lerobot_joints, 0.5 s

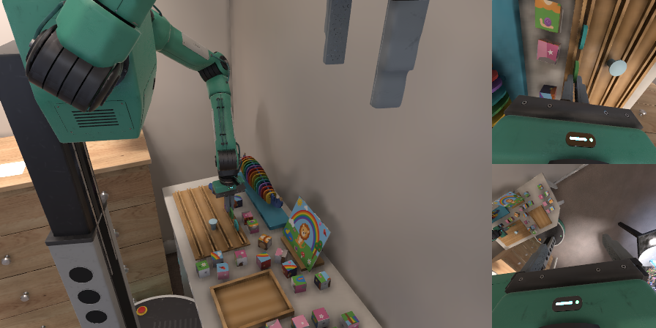R joints 141 -11 103 98 41 84 102, 420 -551 800, 0 0 -100, 0 -100 0, 110. L joints 49 40 -118 99 38 -51 13, 330 215 58, 0 0 -100, -96 -27 0, 5. Torso joints 920. Base. Camera 292 -847 889, 8 85 -52, 99 -11 -2
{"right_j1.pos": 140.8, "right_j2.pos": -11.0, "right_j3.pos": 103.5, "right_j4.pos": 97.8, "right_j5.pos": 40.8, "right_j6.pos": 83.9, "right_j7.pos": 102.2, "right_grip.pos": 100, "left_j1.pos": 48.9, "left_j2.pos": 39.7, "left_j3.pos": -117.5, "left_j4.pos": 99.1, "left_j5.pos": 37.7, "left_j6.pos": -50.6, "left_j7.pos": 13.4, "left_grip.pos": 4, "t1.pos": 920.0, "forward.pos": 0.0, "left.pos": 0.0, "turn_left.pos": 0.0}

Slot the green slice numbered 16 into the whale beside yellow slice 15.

{"right_j1.pos": 140.8, "right_j2.pos": -11.0, "right_j3.pos": 103.5, "right_j4.pos": 97.8, "right_j5.pos": 40.8, "right_j6.pos": 83.9, "right_j7.pos": 102.2, "right_grip.pos": 100, "left_j1.pos": 49.5, "left_j2.pos": 43.6, "left_j3.pos": -112.3, "left_j4.pos": 105.8, "left_j5.pos": 39.5, "left_j6.pos": -56.6, "left_j7.pos": 27.4, "left_grip.pos": 0, "t1.pos": 919.8, "forward.pos": 0.0, "left.pos": 0.0, "turn_left.pos": 0.0}
